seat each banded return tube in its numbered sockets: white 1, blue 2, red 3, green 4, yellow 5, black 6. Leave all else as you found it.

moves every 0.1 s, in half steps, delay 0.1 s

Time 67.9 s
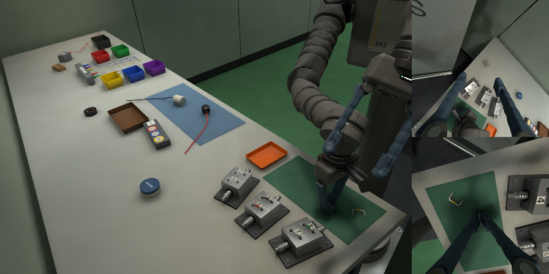C536 R562665384500600500414500450001e562614466 L549589344450579464416466543070e649587364

R500500500500500500537
hold
hold
hold
hold
hold
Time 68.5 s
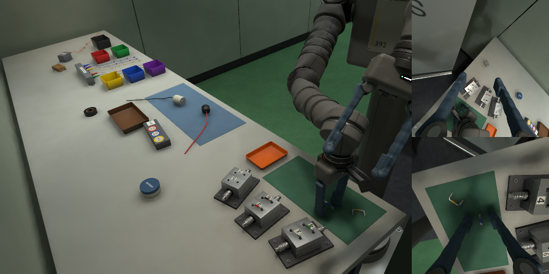C536 R562665384500600500414500449043e562614466 L549589344450579464416466543070e649587364

R500500500498510500500
R498498498491546503500
R496498497483586505500e492530525
R496496497479618506500
R494496497475634506500
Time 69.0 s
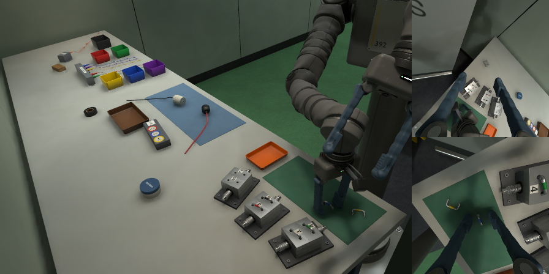C536 R562665383497600494402496482043e561617469 L549589344450579464416466543070e649587364

R495496495475642506500
R494496497475642506500
R494496497475632506500e517524505
R494496497479616506500
R496496497483592505500
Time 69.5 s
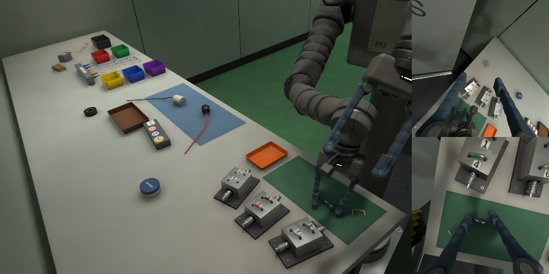C536 R561664383485598486421496561043e561622472 L549589344450579464416466543070e649587364

R498498500487568504500
R498498500491540503500
R500500500496520501460
R500500500500508500460
R500500500500502500460
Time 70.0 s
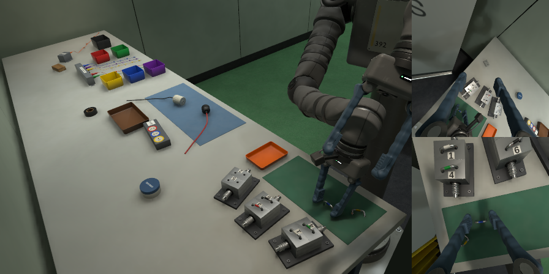C536 R560664382478597487449500586043e564624471 L549589344450579464416466543070e649587364

hold
R500500500500500500461
hold
R500500500
hold
hold
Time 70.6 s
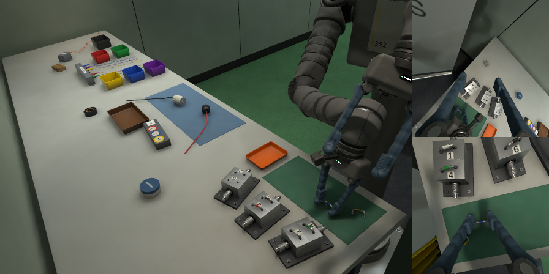C536 R560664382478597487450500586031e565624471 L549589344450579464416466543070e649587364

R493484503500496500500
R486468510500490500500
R470448521500484500500
R452438532502478498500
R429436544502472498500
R413440556502468498500
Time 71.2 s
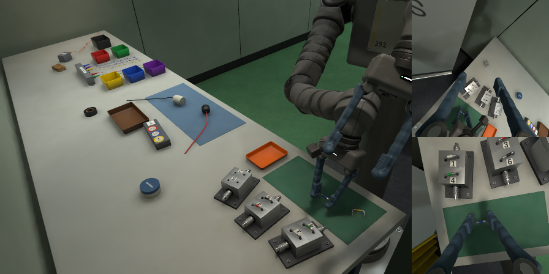C536 R557657385479597485444500583031e561622473 L549589344450579464416466543070e649587364

R401452566502464498500
R394462571502464498500e435500568
R392472572500464500500
R390478572500464500500
R387486574500464500500
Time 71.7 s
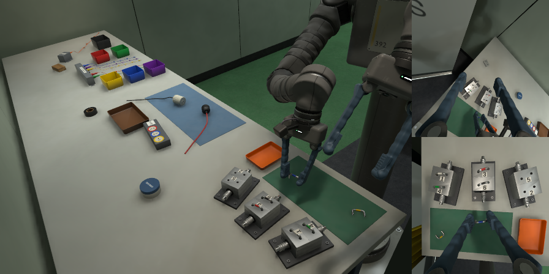C536 R538648397484597481426500567031e548621484 L549589344450579464416466543070e649587364

R387492574500464500500e457506570
R394498571500466502500e466508565
R403500564500470502500e473510558
R419502555499476504500
R436504541500482502500
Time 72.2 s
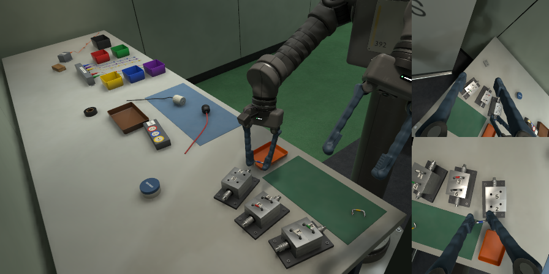C536 R515646412488597477412500547031e539622499 L549589344450579464416466543070e649587364

R459504527500488502500
hold
hold
hold
hold
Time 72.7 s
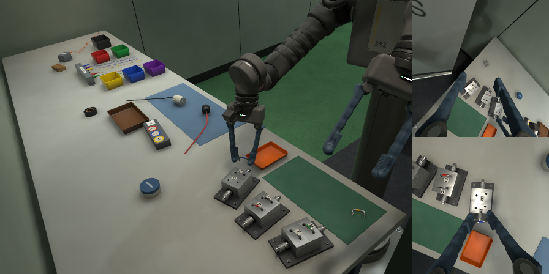C536 R509647416489597476409500540031e537623502 L549589344450579464416466543070e649587364

hold
R491504484
R481508468
R477512459
R478516462
R484518473
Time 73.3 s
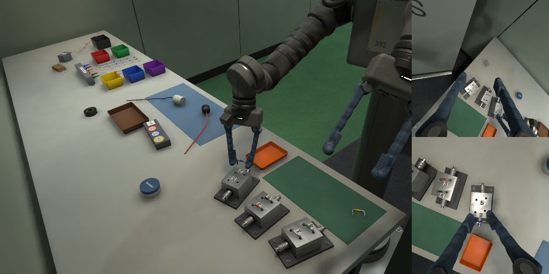C536 R507648413490597477409500540031e538621499 L549589344450579464416467543070e649587364

R489518482
R495516491
R499514496
hold
R502506498
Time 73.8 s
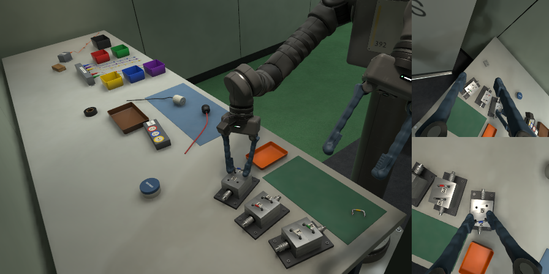C536 R505651409489597476409500540031e539621496 L549589344450579464416467543070e649587364

R502504498
R504504499
R502504498
R500504500
R500504500
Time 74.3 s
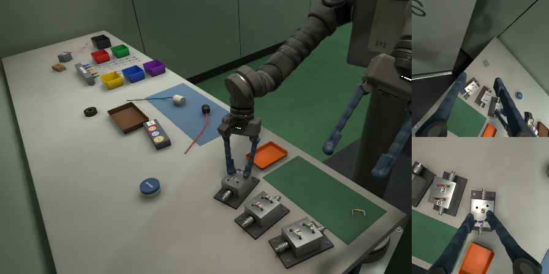C536 R505652409489597476409499541031e540621496 L549589344450579464416466543070e649587364

hold
hold
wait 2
R500502500500500500511
hold
hold
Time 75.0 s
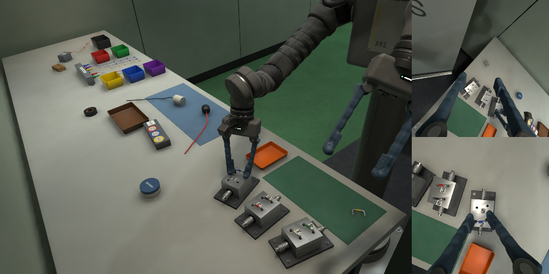C536 R505652409489597476409500541031e540621496 L549589344450579464416466543070e649587364

hold
R500498500
R494480501
R485464505
R468462511
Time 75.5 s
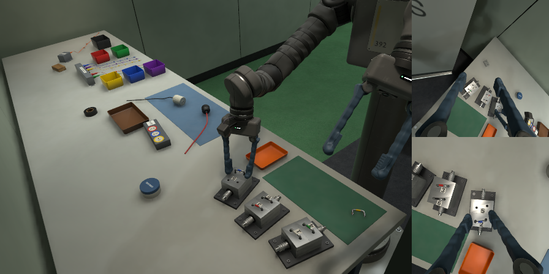C536 R504651409489597476409500540042e540621496 L549589344450579464416466543070e649587364

R459476515e488482500
R463492514e494490501
R478500508
R491508505
R497514504
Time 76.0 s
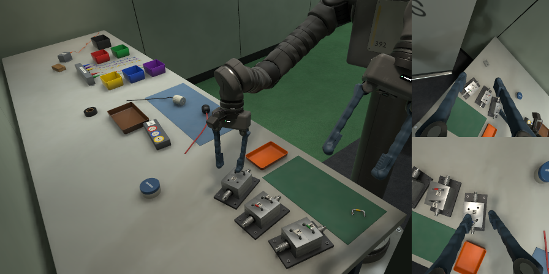C536 R499647411489597476409500541042e537618496 L549589344450579464416466543070e649587364

R498516500
R499514496
R499514496
R500516498
hold
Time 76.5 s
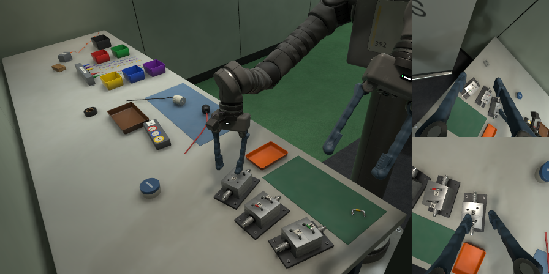C536 R498649411489597476409500540042e538618496 L549589344450579464416466543070e649587364

hold
hold
R513494496500508498472
R528480491499516496500
R554468479497528491500
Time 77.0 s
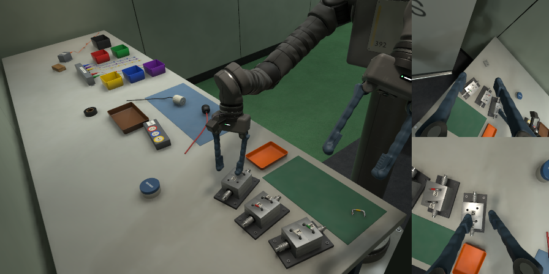C536 R499650411490597476409501542042e538619496 L549589344450579464416466543070e649587364

R578460471496540489500
R602466463497548485500
R621474456495556485500
R633484450495558483500e532508459
R637492449495560483500e536508456
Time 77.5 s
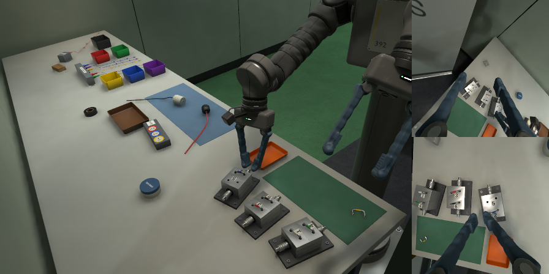C536 R519643404490597476428510569014e542620491 L549589344450579464416467543070e649587364

R639500449495560481500e539506454
R639506449497562481500e539504454
R639510449497562481500e541504454
R637516449497562481500e545504451
R637520449495562481500e549506452
